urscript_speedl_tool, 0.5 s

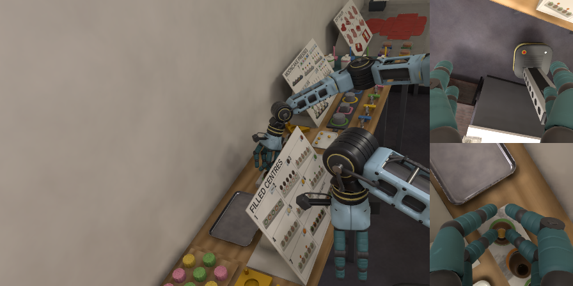R 13 876 1081, -43 87 -24, -49 0 87, 8, tips 19 -12 131, 19 12 131, -19 12 131, -19 -12 131. L 145 599 463, 0 100 0, 23 0 97, 112, tips 19 66 131, 19 -66 131, -19 -66 131, -19 66 131. Base. Camera 1823, -11 56 82, 98 19 0

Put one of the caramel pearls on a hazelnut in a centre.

speedl(in_tool([-0.020, -0.001, 0.023, 0.01, 0.01, 0.01]), a=5) # right
rq_move(235) # right
set_thumb([0.000, 0.000, 0.000]) # right
set_index([0.000, 0.000, 0.000]) # right
set_middle([0.000, 0.000, 0.000]) # right
set_ring([0.000, 0.000, 0.000]) # right
speedl(in_tool([0.000, 0.000, 0.000, 0.00, 0.00, 0.00]), a=5) # left
rq_move(0) # left
set_thumb([0.000, 0.000, 0.000]) # left
set_index([0.000, 0.000, 0.000]) # left
set_middle([0.000, 0.000, 0.000]) # left
set_ring([0.000, 0.000, 0.000]) # left
set_base([0.000, 0.000, 0.000])
